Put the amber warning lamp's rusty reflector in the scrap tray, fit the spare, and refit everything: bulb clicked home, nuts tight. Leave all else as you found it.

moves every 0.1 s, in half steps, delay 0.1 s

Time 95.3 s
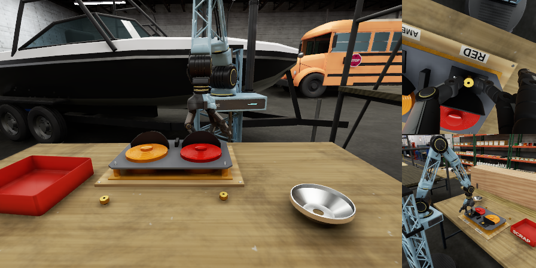C518 R499567454500600500595500532017t500478675i530609669m500518677r470611667e508397512

R500496500500454500500i500493504r500494504
R500494500i500493504r500494504
R502494499r500493504
Ri500496502r500493504
R498500501500500500500i500497501r500493504
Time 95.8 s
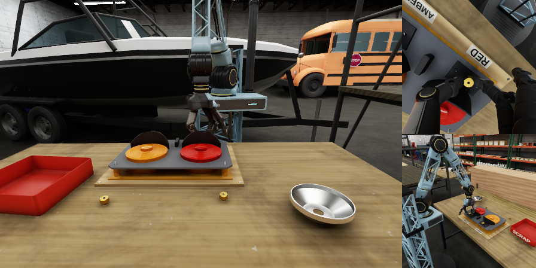C518 R499566454500600500582500557017t500478675i530600674m500518677r470601673e505397514

hold
R500496500i500497501r500496502
R500476500i500497501
R502454499
R508432490
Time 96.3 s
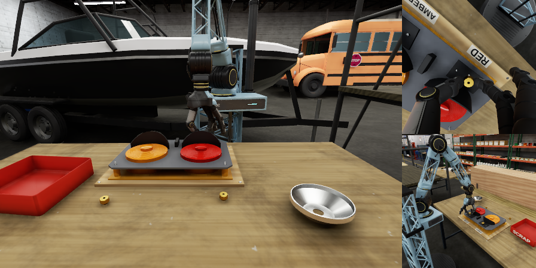C518 R499562454500600500582500557017t500478675i530596676m500518677r470595676e506397516

R519424473
R537444445
R553474421
R561494407500498500500
R563502406
